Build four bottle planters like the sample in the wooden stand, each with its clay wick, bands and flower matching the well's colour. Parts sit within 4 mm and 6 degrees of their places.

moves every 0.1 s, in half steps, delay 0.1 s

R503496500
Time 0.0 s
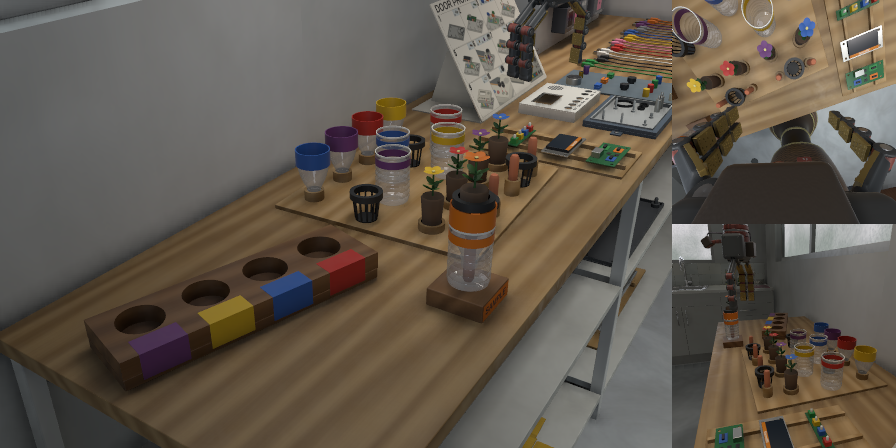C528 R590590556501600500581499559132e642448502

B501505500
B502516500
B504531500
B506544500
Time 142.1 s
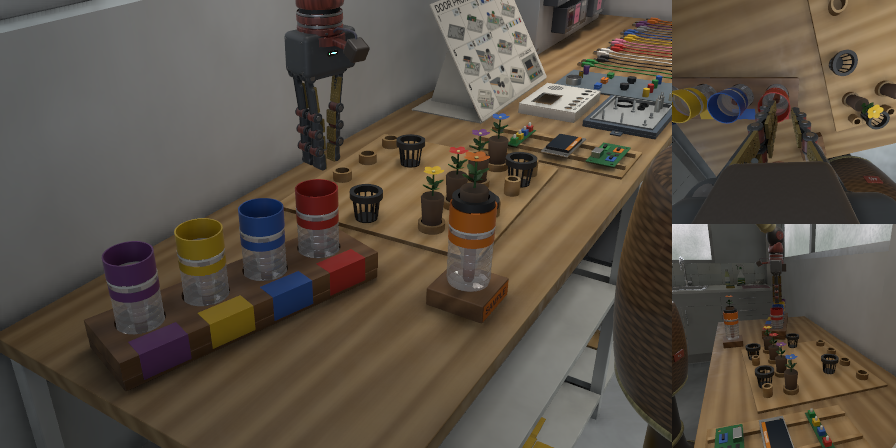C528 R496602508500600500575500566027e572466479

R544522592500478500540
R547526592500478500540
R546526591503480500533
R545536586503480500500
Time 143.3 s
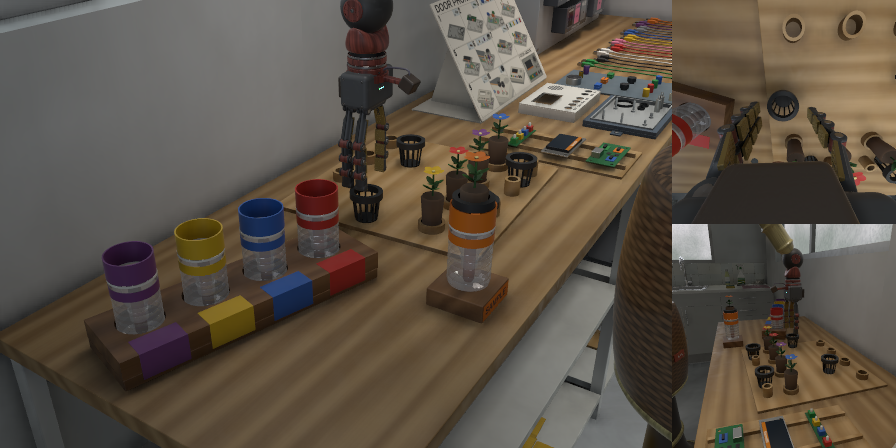C528 R512627541500600499554500584076e570480501

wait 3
R501496499
R501496499
R500496500
hold
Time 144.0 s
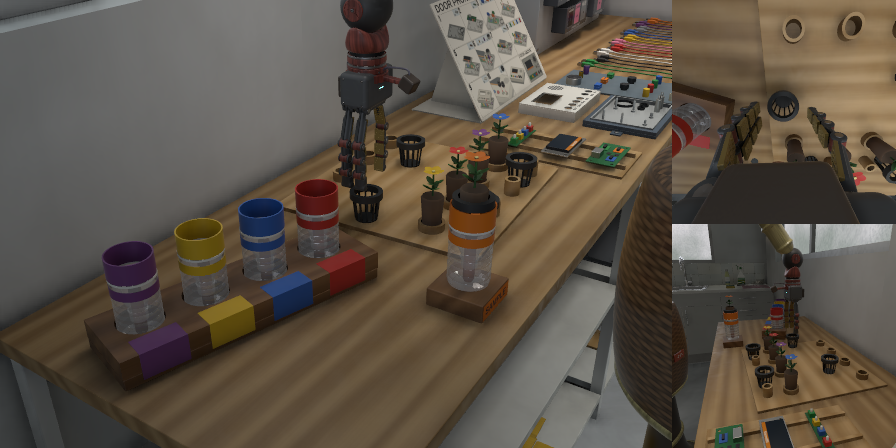C528 R512627541500600500554500584076e570480501

hold
hold
R503512497
R503528497
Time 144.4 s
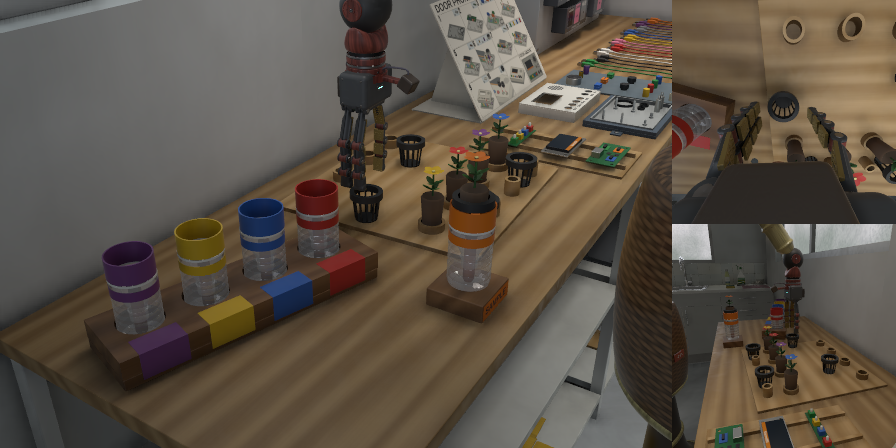C528 R511628541500600500554500584076e570481501

R503536497
R503530500
R503516500
hold
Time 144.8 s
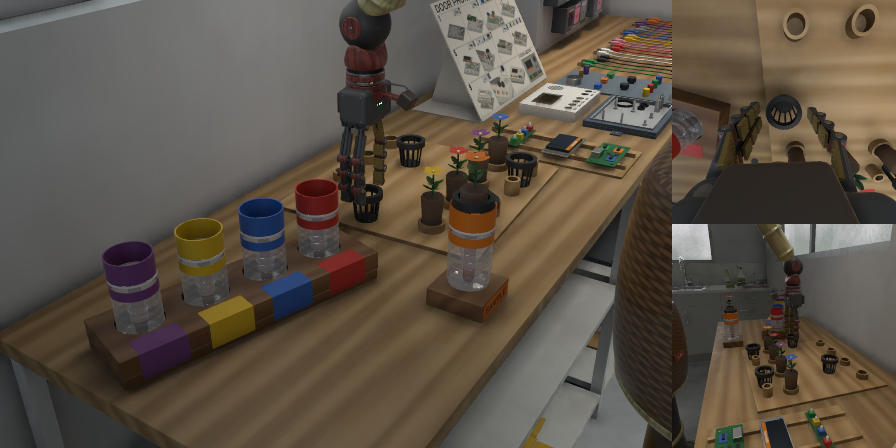C528 R511635541500600500554500584076e567485502

hold
R504496499500500500474
hold
hold
hold
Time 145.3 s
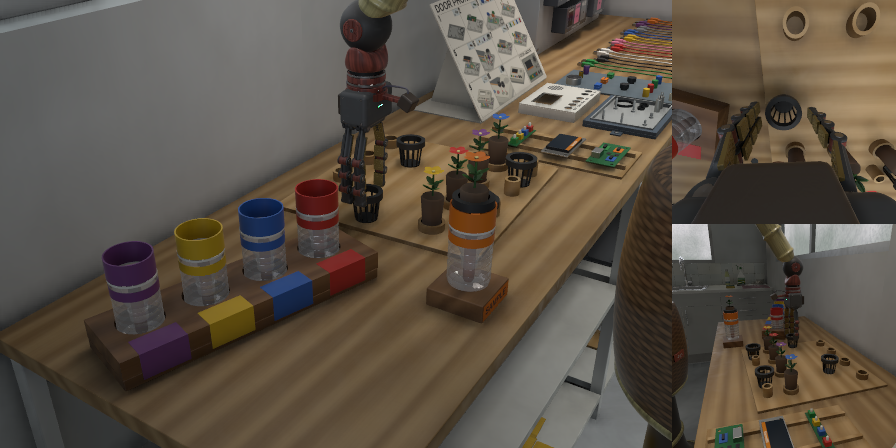C528 R511635541500600500554500584076e567485502

hold
hold
hold
hold
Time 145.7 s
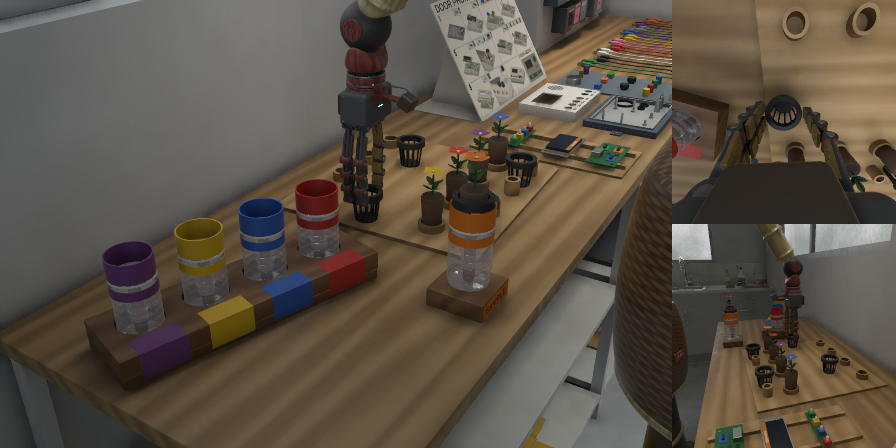C528 R511635541500600500554500584057e567485502

hold
hold
R501494499
R501480499
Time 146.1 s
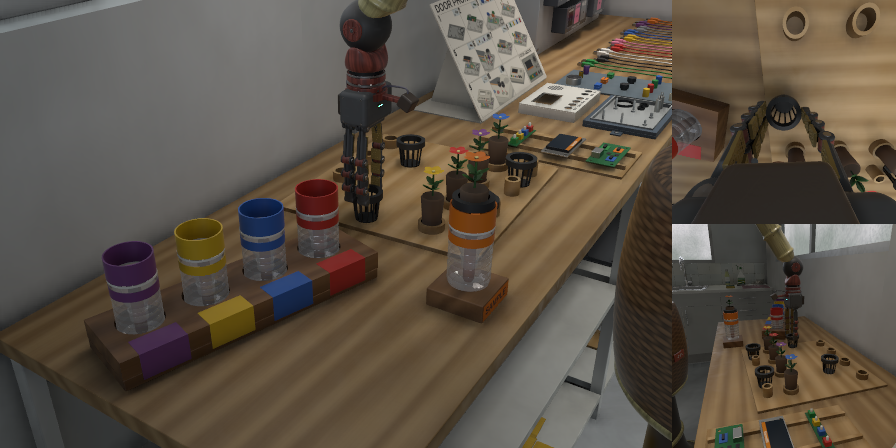C528 R511635541500600500554500584055e567485502

R500458497
R495430494
R484410488
R466404477
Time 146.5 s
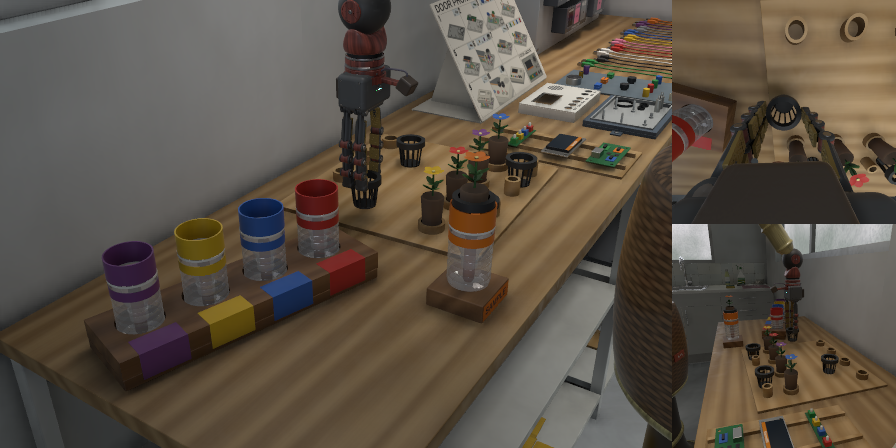C528 R510625540500600500554500584055e570480500

R448412466
R430430458
R419446451
R414462445
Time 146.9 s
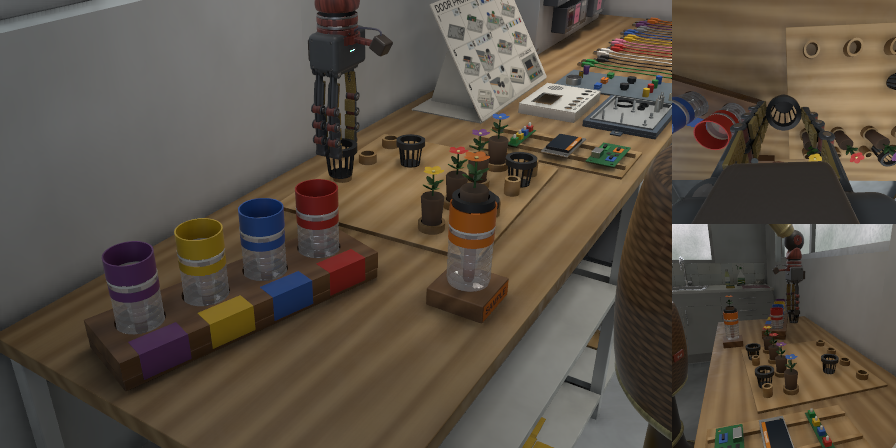C528 R496608532501600500554500584055e569474491

R413468444
R414476440
R414476437
R418476431
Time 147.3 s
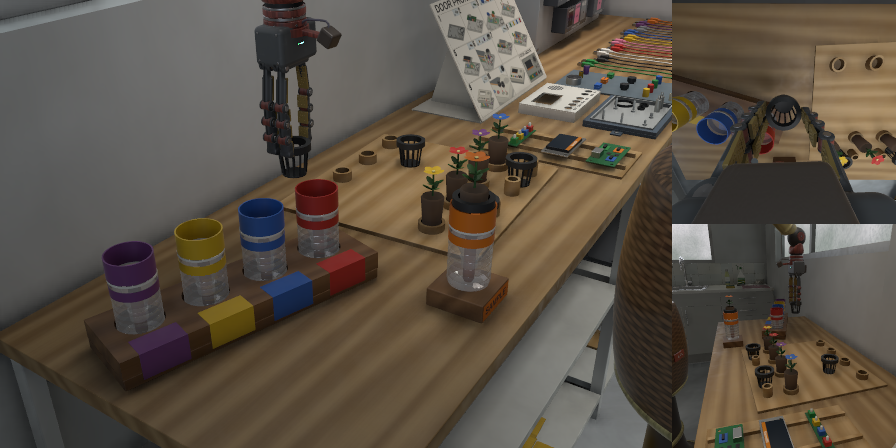C528 R477603520501600500554499584055e560478485

R421476429
R427478423
R430478421
R434476417
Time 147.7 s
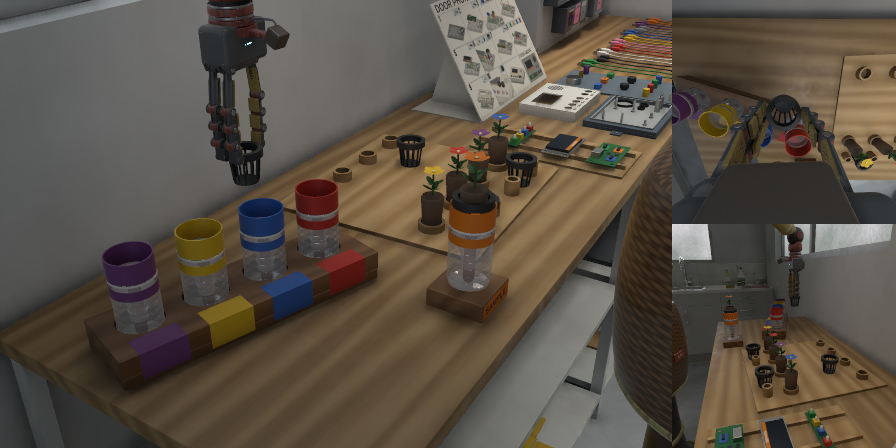C528 R462599506501600500554499584055e554482480

R437476414
R442476410
R447478408
R450478405
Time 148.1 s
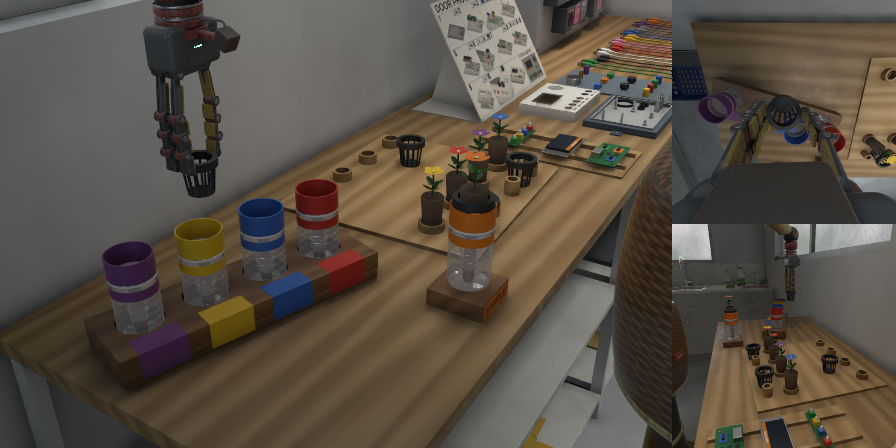C528 R448595488501600500554499584055e547488471

R455480404
R455484401
R456490403
R461504411
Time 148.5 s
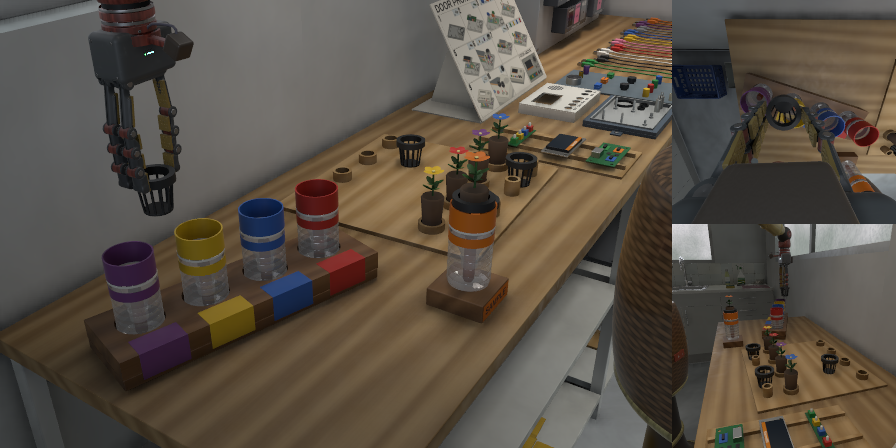C528 R437592468500600500554499584055e541495461

R470518427
R484532455
R496536480
R502532496
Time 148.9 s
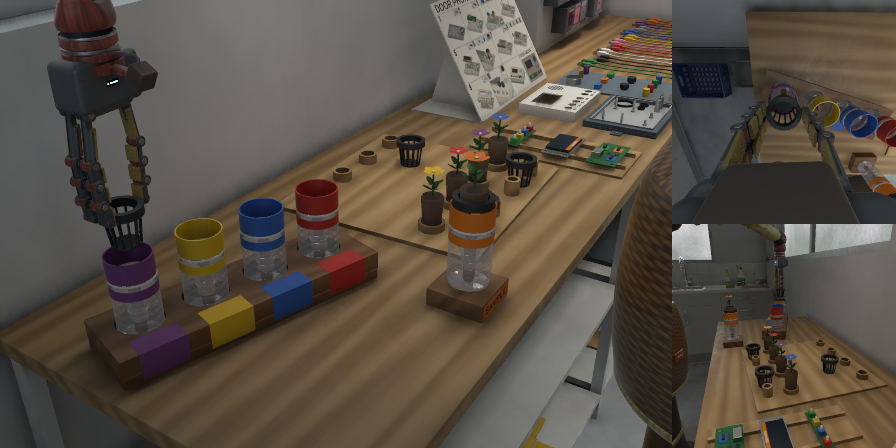C528 R431597454501600501554499584055e535505454

R503524500
R506514500
hold
hold
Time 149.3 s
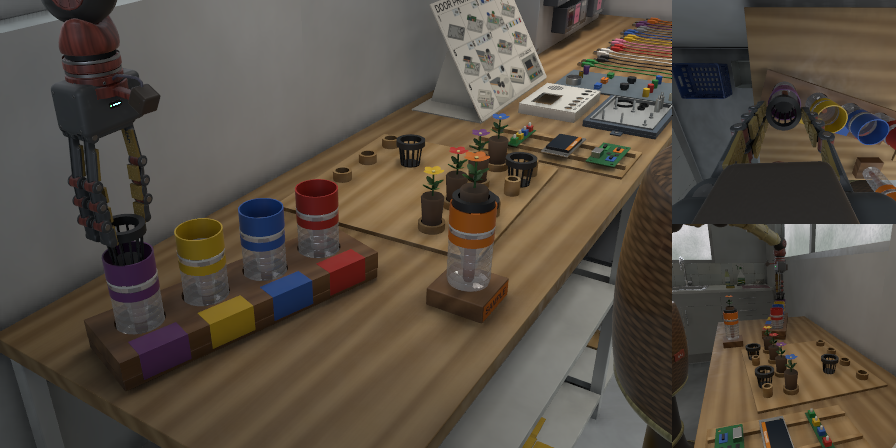C528 R431603454500600500554500584055e534508454

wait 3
R506496500
R507496502
hold
hold
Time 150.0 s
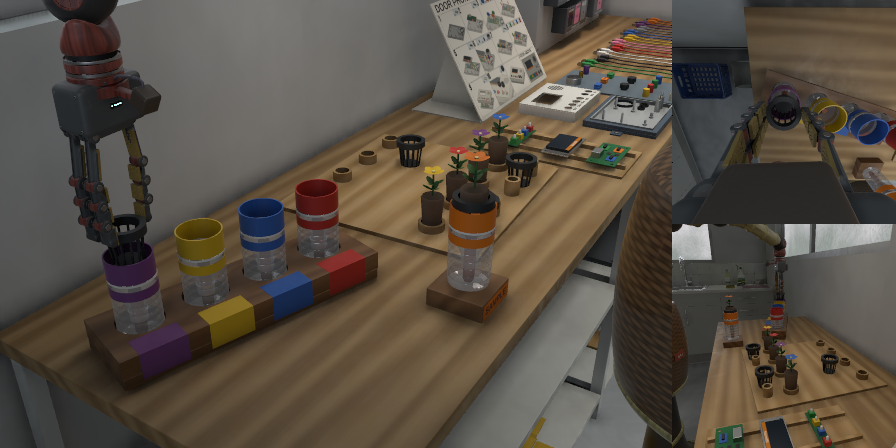C528 R431603455500600500554500584055e534507454

hold
R504508499
R504520499
R504526499
R503522500
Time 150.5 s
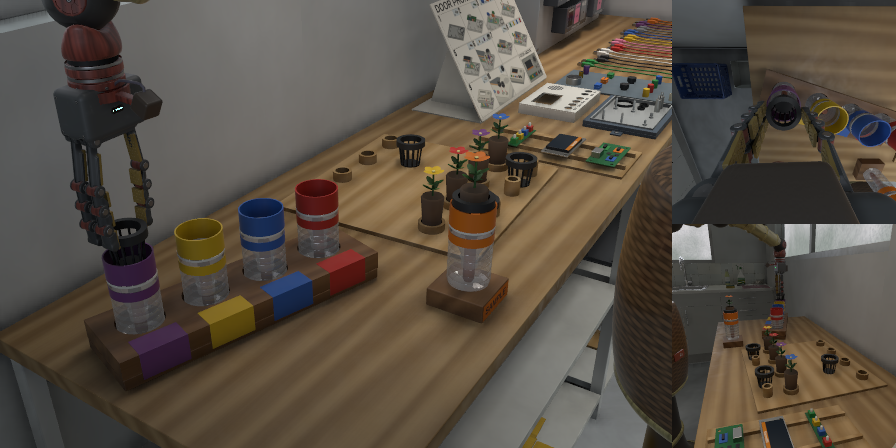C528 R431605455500600500554500584055e534508454

R504516499
R506512500500500500515
hold
hold
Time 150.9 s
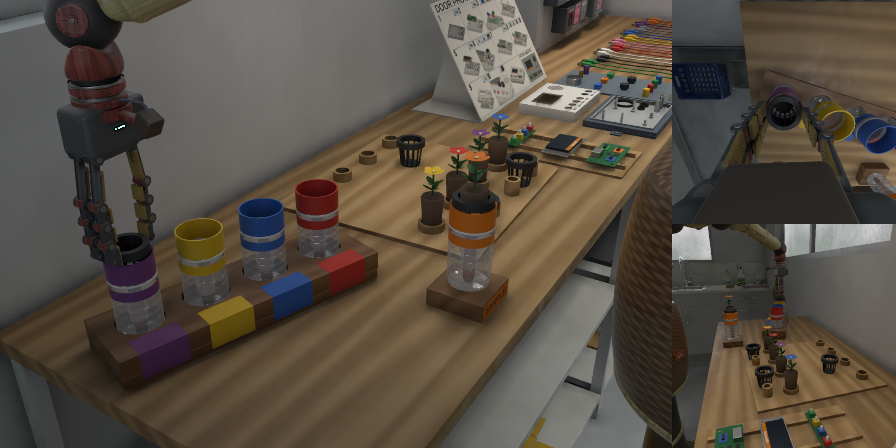C528 R431610454500600500554500584055e533511454

hold
R504496499
hold
R504494499
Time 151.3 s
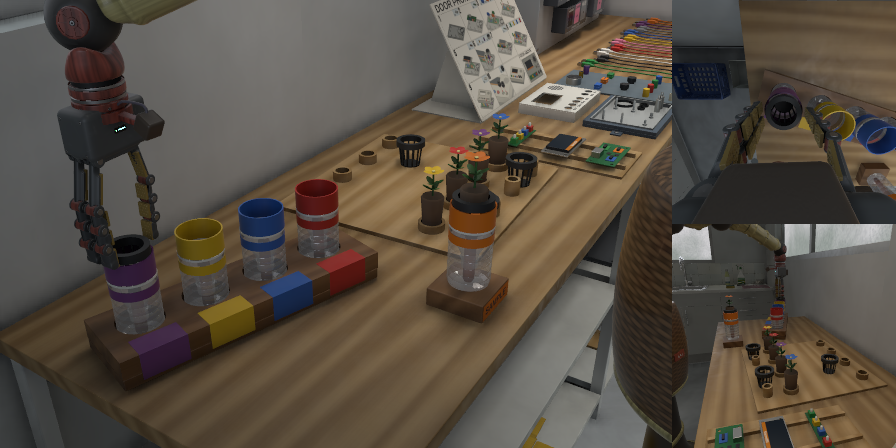C528 R431610455501600500554500584070e533511454

R506480500
R507466502
R523462511
R544466522500500503506
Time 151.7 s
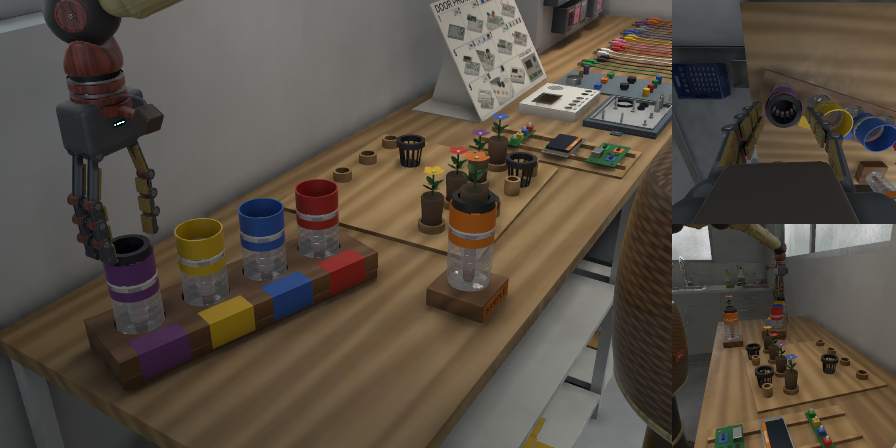C528 R431607455501600500554500584070e534509454

R571476538
R589484549500500500500
R597494555
R597498555
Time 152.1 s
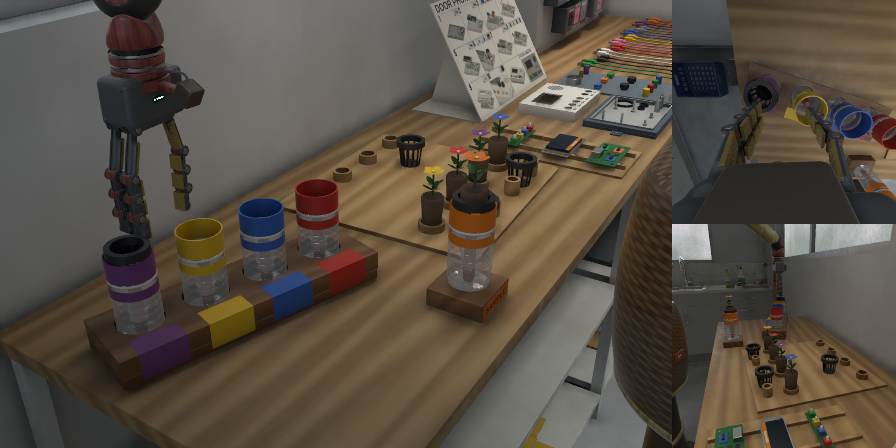C528 R446603463499600500554501584076e546488459

R597502555
R599502557
R599502557
R600500555
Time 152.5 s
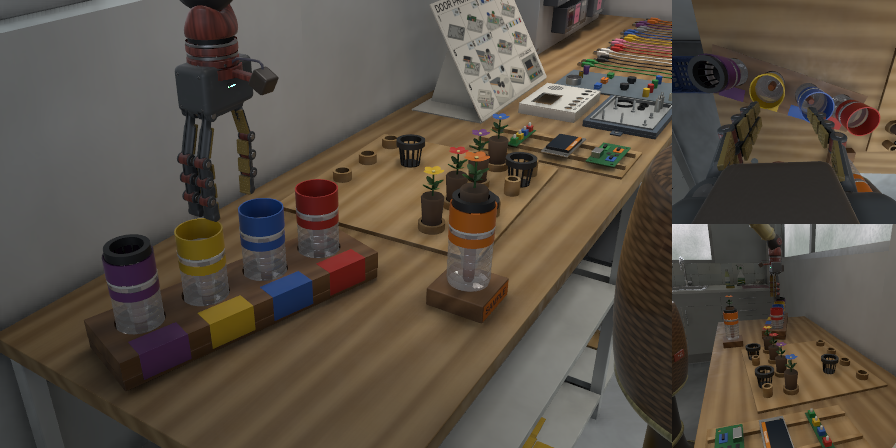C528 R464604474499600500554501584076e554479463

R599500554
R597502555
R597504555
R599502557
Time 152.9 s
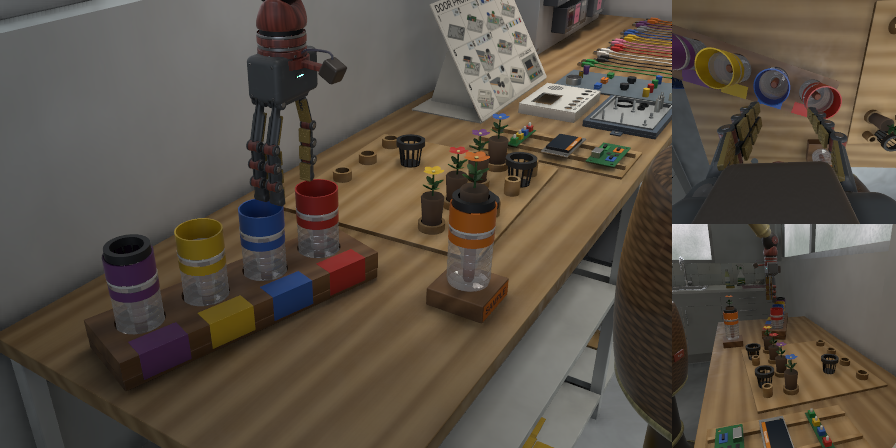C528 R487605487499600500554501584076e569468470

R599502557
R599502557
R597502555
R597502555
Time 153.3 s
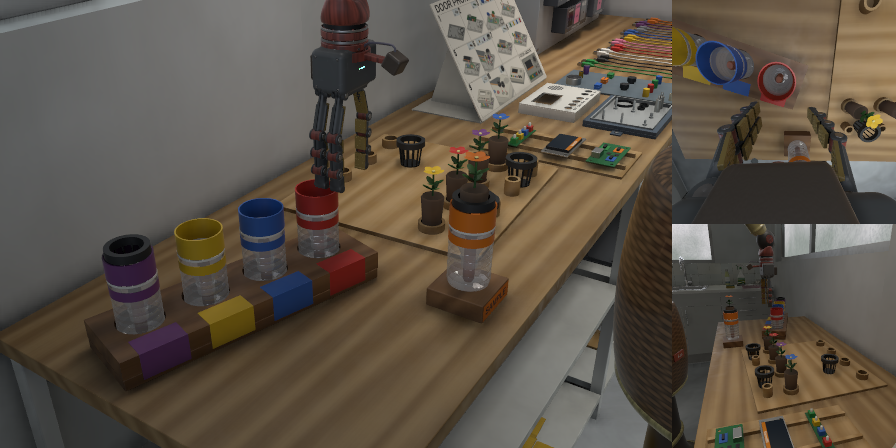C528 R504606497499600499554501584076e577463474

R597502555
R599502557
R599502557
R597504555
